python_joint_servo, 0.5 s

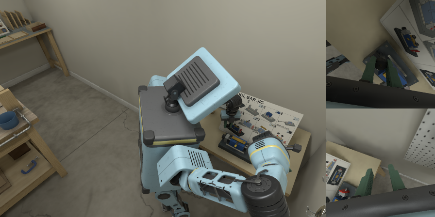R joints -26 137 41 127 -104 62 94, 460 -259 324, 63 -14 -77, -23 -97 -1, 34. L joints 74 37 -70 113 -105 102 151, 396 157 136, 1 0 -100, 99 -17 1, 23. Torso joints 517. Base. Camera -102 -642 1125, 8 72 -69, 99 -15 -5
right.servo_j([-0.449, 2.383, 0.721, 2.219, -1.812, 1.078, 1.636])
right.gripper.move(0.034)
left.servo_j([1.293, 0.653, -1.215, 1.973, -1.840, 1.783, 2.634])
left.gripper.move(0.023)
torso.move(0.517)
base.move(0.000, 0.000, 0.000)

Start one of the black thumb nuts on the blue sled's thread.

left.servo_j([1.306, 0.443, -1.249, 1.784, -1.902, 1.774, 2.835])
left.gripper.move(0.000)
